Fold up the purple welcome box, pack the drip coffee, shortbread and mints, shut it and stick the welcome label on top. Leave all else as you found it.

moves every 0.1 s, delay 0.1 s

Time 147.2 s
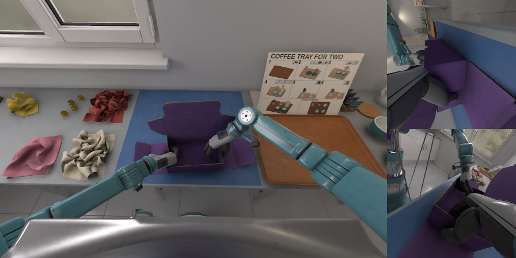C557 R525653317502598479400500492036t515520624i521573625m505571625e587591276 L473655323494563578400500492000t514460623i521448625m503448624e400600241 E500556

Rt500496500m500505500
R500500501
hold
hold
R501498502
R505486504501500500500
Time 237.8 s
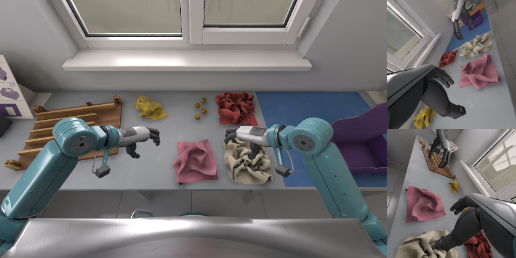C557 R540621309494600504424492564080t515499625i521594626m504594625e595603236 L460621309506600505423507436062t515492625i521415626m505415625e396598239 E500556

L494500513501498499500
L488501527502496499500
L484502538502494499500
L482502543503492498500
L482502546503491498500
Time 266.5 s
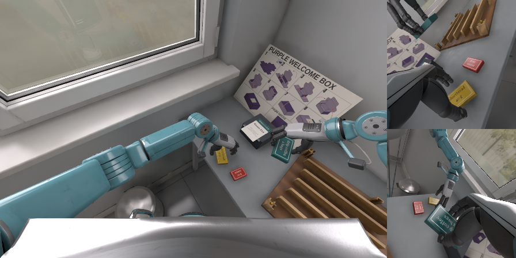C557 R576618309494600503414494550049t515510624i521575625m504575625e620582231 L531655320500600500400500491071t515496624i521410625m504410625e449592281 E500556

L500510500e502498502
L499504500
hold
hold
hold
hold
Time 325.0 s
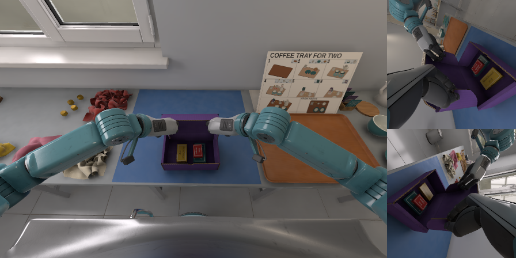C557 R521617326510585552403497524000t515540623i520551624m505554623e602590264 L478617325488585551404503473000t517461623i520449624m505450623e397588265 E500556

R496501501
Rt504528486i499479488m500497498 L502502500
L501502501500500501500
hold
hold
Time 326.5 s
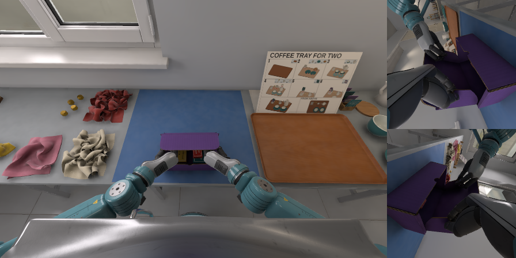C557 R520629314508540591403484516000t515540623i521551624m505554623e597602224 L476629313489540591403516481000t516461623i520450624m505449623e398599226 E500556

R502515495512497495500 L497515495511503505500
R502513497511497495500 L496514496510503504500
R503515497510496495500e429507447 L495516495510503505500
R506519495510496494500e420503454 L495518495511503507500
R506516494508498494500 L496513497509503505500
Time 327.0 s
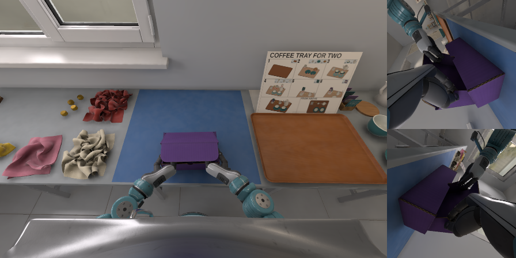C557 R521634312503522597401488506000t515540623i521551624m505554623e578605205 L474635310492522597401511489000t515461623i520450624m505449623e404601215 E500556

R503508497505500497500 L498505499505502502500
hold
hold
R499502500499500500500t504527487
Rt502513495i499490495m500499499 Lt499473487m500504499
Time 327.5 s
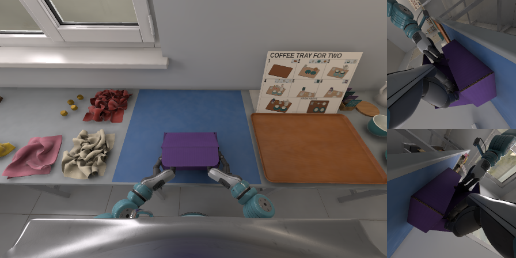C557 R523636311503515599400491504000t515540623i521551624m505554623e564604198 L473637310494516599401509492000t515461623i520450624m505448623e400600220 E500556

Rt501500500i500501500m500501500
Rt500499500e505500502
Rt500499500i500501500m500502500
Rt501499500i500502500m500502500
Rt501498499i500503500m500504500 L500501500
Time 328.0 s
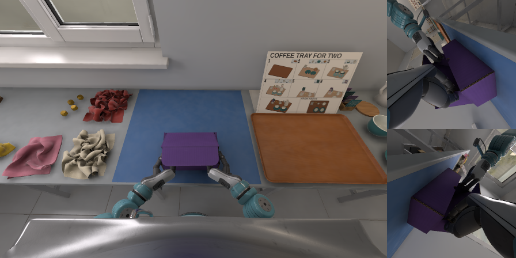C557 R522637311503516599400491504002t514537623i521553624m505556623e565605198 L473637310494515599401509492000t515461623i520450624m504448624e400600220 E500556

Rt501490500i500512500m500510501
Rt501482501i500517501m500516502
Rt500480501i500521501m500519502
Rt500482501i500519501m499518501
Rm499510500
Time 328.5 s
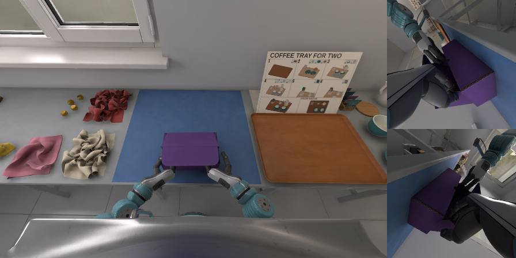C557 R522637311503516599400491504040t515519624i521573625m505575625e565605198 L473637310494515599401509492000t515461623i520450624m504448624e400600221 E500556

hold
Rt500498500m500501500
hold
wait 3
Re504500501
R500500499
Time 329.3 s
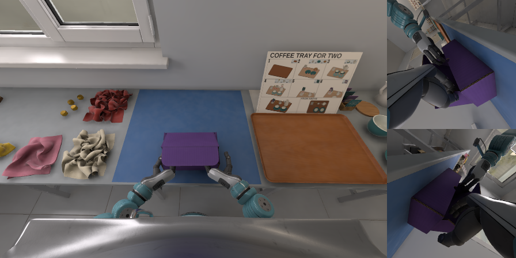C557 R522637311503516599400491504056t515511624i521582626m504582625e566605199 L473637310494515599401509492000t515461623i520450624m504448624e400600221 E500556

Re507500501
R503499488
R507498473499500499500e509487477
R521498473495499499500e528484480
R539497489492498499500e557485499
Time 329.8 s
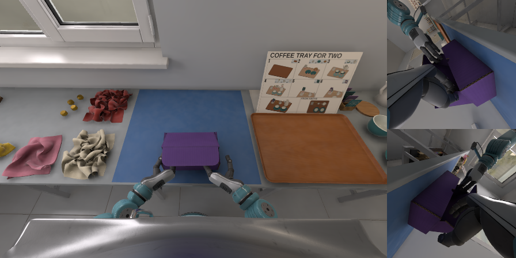C557 R524637305503517599400492504056t515511624i521582626m504582625e569602194 L473637310494516599401509492000t514461623i520450624m504448624e400600220 E500556

R539493504488499500500e577485522
R522488510486502502500e586480547
R510486510485504503500e580475563
R509486510482505504500e563471568
R508484513477506504500
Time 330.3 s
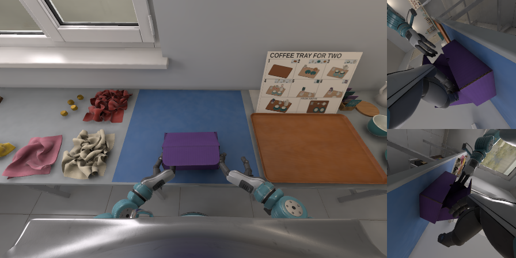C557 R537632305503537593401491507056t515511624i521582626m504582625e607592210 L473637310494515599401509492000t514461623i520450624m504448624e400600221 E500556

R505479517473508505500
R503477518470509506500
R502475518469509507500
R501475518468510508500
R501475517469510509500
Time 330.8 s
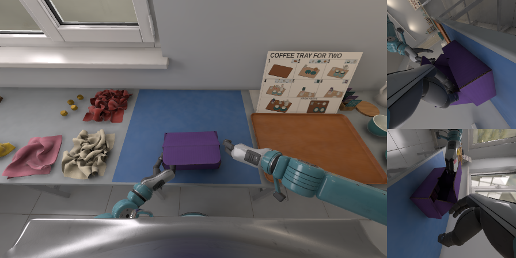C557 R541622313510581558405490529056t515511624i521582626m504582625e623575248 L473637310494515599401509492000t514461623i520450624m504448624e400600220 E500556

R499477513470511511500
R497480509472513513500
R489485505477518514500
R481488501482523513500
R474492498485527512500
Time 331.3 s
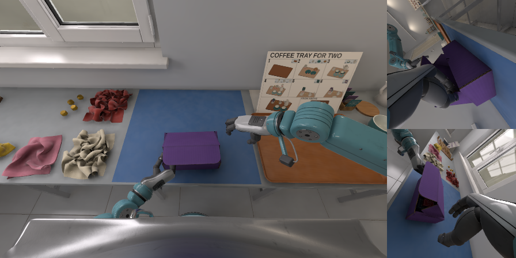C557 R537612316498599512419491558056t515511624i521582626m504582625e619574260 L473637310494515599401509492000t514461623i520450624m504448624e400600220 E500556

R470494497488529511500
R467496496490530510500
R464497494491530510500
R460501490492530511500
R457505487494530512500
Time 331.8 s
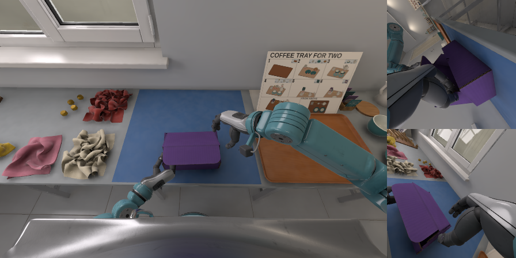C557 R519610313479598497462495592056t515511624i521582626m504582625e599591265 L473637310494516599401509492000t514461623i520450624m504448624e400600220 E500556

R456510486496526511500
R457514486497520508500
R468517491498511504500 Lt502473487m500506497
R481517497
R492512499e496501498 Lt501475489i499519490m500505498
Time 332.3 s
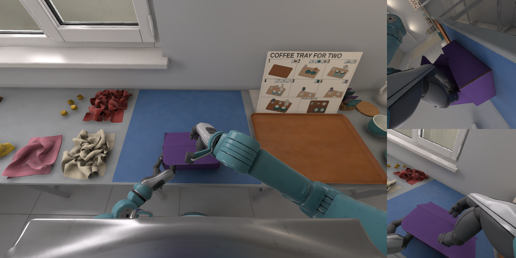C557 R500615307465594501497498600056t515511624i521582626m504582625e580603260 L473637310494515599401509492000t514461623i520450624m504448624e400600220 E500556

R497505500500500500500e501499500 Lt500481492i499515492m500502499
Re501499501 Lt501478490i499517491m501503498
R500500500 Lt500480492i499514493m501502499
Lt501477490i498515492m500504498
Lt501476489i499518490m500505498
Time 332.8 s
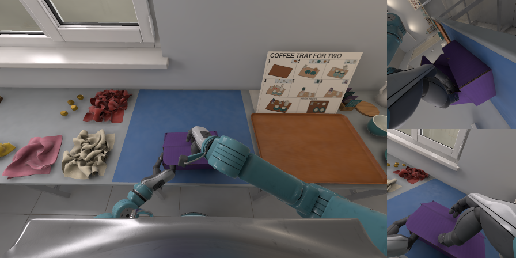C557 R497618307465594501498498600056t515511624i521582626m504582625e578604260 L473637310494516599401509492000t514462623i519450624m505447624e400600221 E500556

Lt501482493i500515492m500503499
Lt501487495i500511494m500502499
R501502501501500500500 Lt500495499i499504499m500501500
R501504502502500501500 Lt499500500i498499500m500499500
R501505501 Lt500501500i499498500m500498500
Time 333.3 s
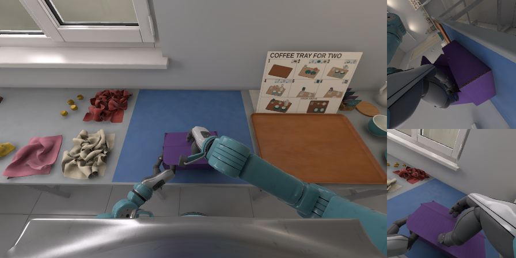C557 R497619307465594502498497600056t515511624i521582626m504582625e579604259 L473637310494516599401509492000t513463624i520450624m504447624e400600220 E500556

R501505501501500501500 L500500500t500501500i499498500m500498500
R500504501 Lt500502499i499498500m500497500
R500503501 L500499496t500505499i500493500m500493500
R500502500t500501500 L498499481t501511500i501486501m500487501
L492498468499500500500t502516501i501480501m500485501e489488480
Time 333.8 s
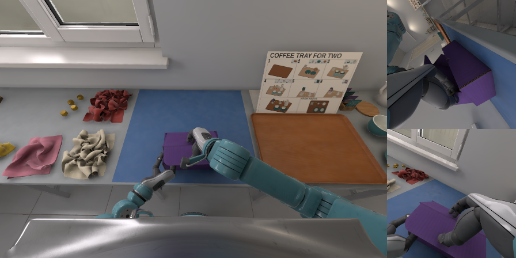C557 R498621308464593503498496600057t515511624i521582626m504583625e580604258 L473637309494516599401509492006t513466623i519446624m504443624e400600220 E500556

L475498476497500500500t502518501i501479501m500481501
L458498494494500499500t501517501i501481501m500483501
L456495509487500499500m500487500
R500501500500500500500m500498500 L464492515481501499500e479477493
L479490513483501499500e489487493
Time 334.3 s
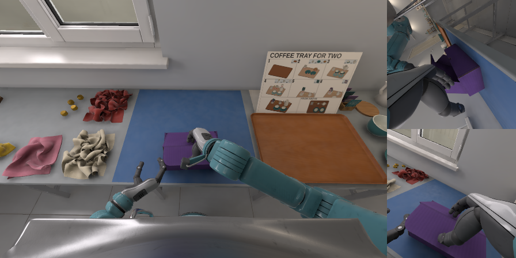C557 R498621308464593503498496600056t515511624i521582626m504583625e580604258 L457636303494530595401508491058t515490624i521417626m504417626e385586215 E500556

L492490509488501498500e491492504
L499491508491501498500e486489520
Rm499498500 L499493508492501499500
Rm499498500 L497495507491500500500
L497495507491500499500
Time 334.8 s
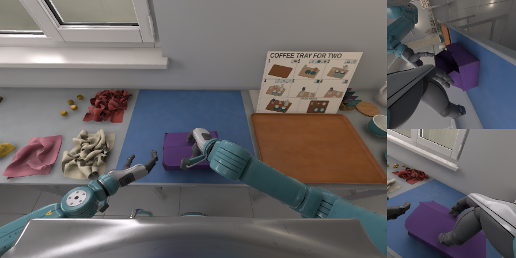C557 R498621308464593503498496600056t515511624i521582626m504583625e580604258 L453632307497548588401509492060t515491624i521416626m504415625e379581222 E500556

L497495507491500499500
Rm500498500 L498494510490501499500e490483527
L498492516486501499500e491480535
L498491521483501499500e493477540
Rm500497500 L498491523481501499500e496475541
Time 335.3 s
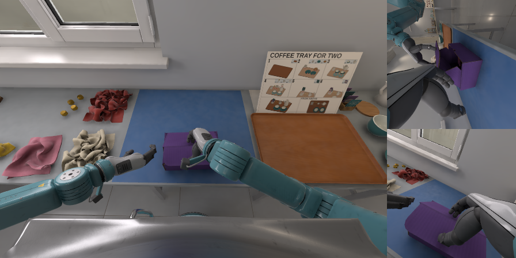C557 R498621308464593503498496600056t515511624i521582626m504583625e580604258 L452629313499566575401508491060t515491624i521416626m504415625e372568243 E500556

L500492525481501498500e501479540
L504493529482501498500
L506493532483501498500
L508493535482501498500
R500500500 L511493538480501498500e521492544
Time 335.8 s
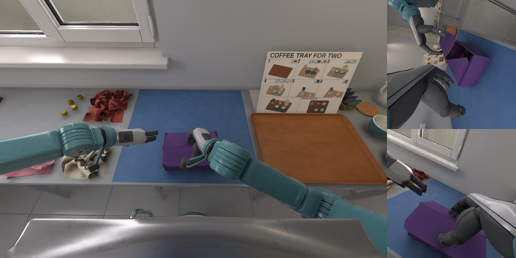C557 R498621308464593503498496600056t515511624i521582626m504582626e580604258 L453627325501585552401507490060t515491624i521416626m504415625e374561260 E500556

Rm500499499 L514493540479501498500e529503542
L524497537476502498500
L536502533474502497500
L545506526475501497500
L548510520480500498500
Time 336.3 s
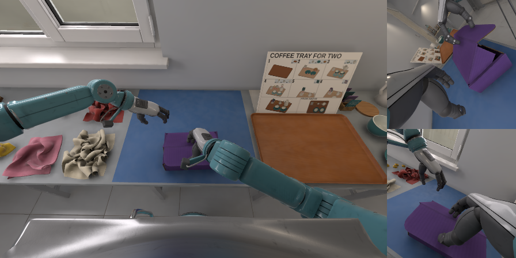C557 R498621308464593503498496600055t515512624i521582626m504581625e580604258 L466626345506599508401507491060t515491624i521416626m504415625e400563289 E500556

L550512512488500499500
Rm499500501 L550514506494500500500
Rt499500500 L548517501e542506511
L545519499
Rm500501500 L531525497
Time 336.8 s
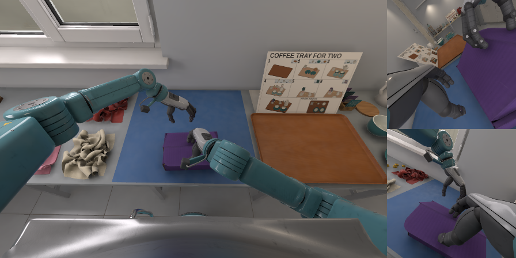C557 R498621308464593503498496600055t515512624i521582626m504582625e580604258 L490633348507599491401507490060t515491624i521416626m504415625e423567298 E500556

L514531495
L502524497
Rt501500500 L499510499
Rt501500500 L500502500
hold
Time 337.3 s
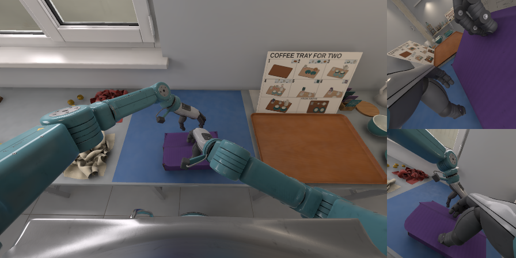C557 R498621308464593503498496600056t515512624i521582626m504583625e580604258 L499644347507599492401507490060t515491624i521416626m504415625e433573297 E500556

hold
R501501500503499501500 L500500496
R502502500506499503500 L500501491500499500500
R502503499508499504500 L500501489
R502504499509499505500t499500500 L500501491
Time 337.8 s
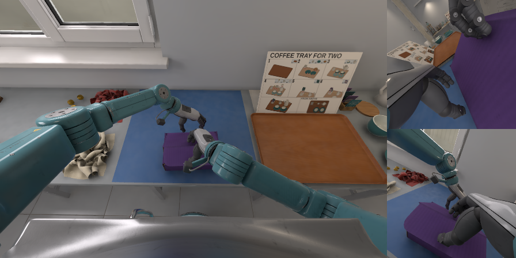C557 R498621308461592508497490599056t516511624i521582626m504583625e582604256 L499644344507599492401506489060t515491624i521416626m504415625e431573296 E500556

R502506501511498507500 L501501495
R502507503514498508500 L500501498
R501510506514498507500
R500512509511498506500t498501500
R500512513505499502500
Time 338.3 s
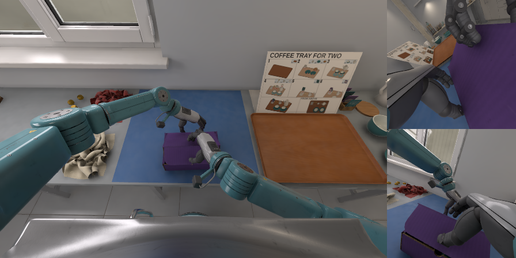C557 R498625310450583525496469595057t516510624i521582626m504583625e590604247 L499644342507599492401506489060t515491624i521416626m504415625e428574296 E500556

R499511515497501498500e496499514
R499507512495502498500t498502500 Lt501499500
R500503506t498503500
R500501502t498504500 Li501499500
Rt498505500 Lt502500500
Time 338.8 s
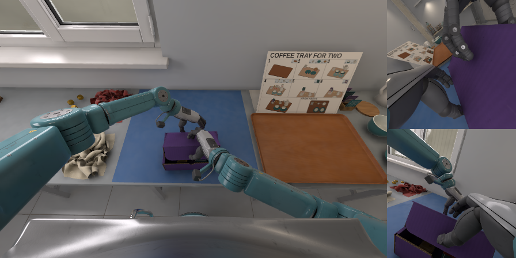C557 R498628315451584524497471596059t515509624i521582626m504583625e589604249 L499644342507599492401507489060t514491624i521416626m504415625e428574296 E500556

Li501499499
R501505501503500501500
R501511500507499503500t499505500
R501515498509498504500t499505500
R502515496510498505500t499505499 Lt502500500
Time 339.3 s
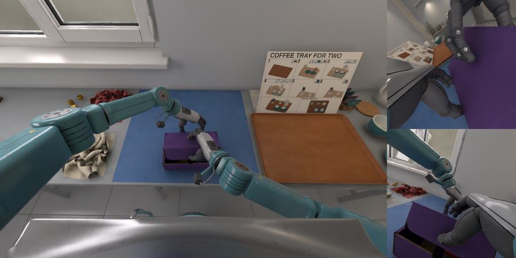C557 R498631314448580529496464593057t515511625i521582626m504583625e590604245 L499644342507599492401506489060t515491624i521416625m504415625e428574296 E500556

R502514495509499504500
R501513495506499503500 Li501500501
R501510497503500501500m500498500
R501506499501500500500t498504500m500496500
R500503500m500495500
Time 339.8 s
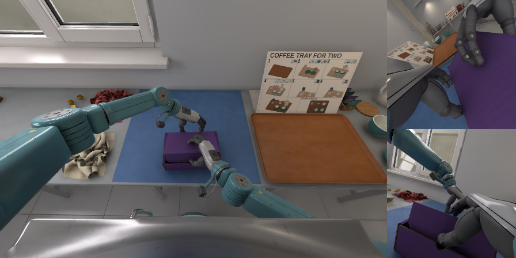C557 R498635312443574536496454589058t515511624i521582626m504586625e589606236 L499644342507599492401507489060t515491624i521416626m504415625e428574296 E500556

Rm500494500 Lt503500500
Rm500493500
R499501500494501498500
R496501498488503494500m500492500 Lt502500500
R495502497484503492500t499505500m500492499 Li500500499
R495502497482502491500m500491499e493498528
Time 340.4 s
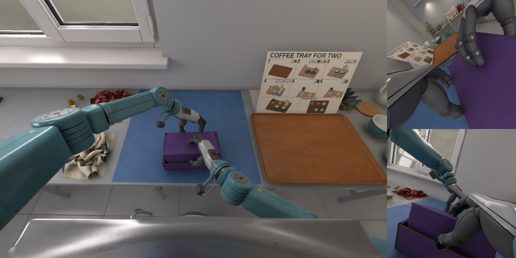C557 R498635312447579532497461592058t514511624i521582626m505586626e589606239 L499644342507599492401507489060t515491624i522416626m504415625e428574296 E500556

R496504498481502491500e491497529
R497506499482501491500m499490499 Li499499500
R498508498485500492500t501505501
R499509498490500495500m499492499
R499507499494500498500t501502501
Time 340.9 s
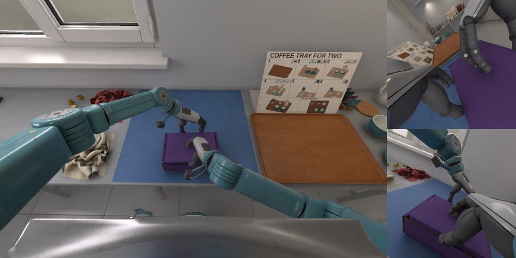C557 R497638310461592508496490599052t514513624i521582626m504579625e584605252 L499645342507599492401507489061t516491624i521415625m504415625e428574296 E500556

R500504500t501497500m500499500
Rm500501501 Lt500499500
Rt501496499m500502501
Rm500503501
Rm500504501 Lt500499501
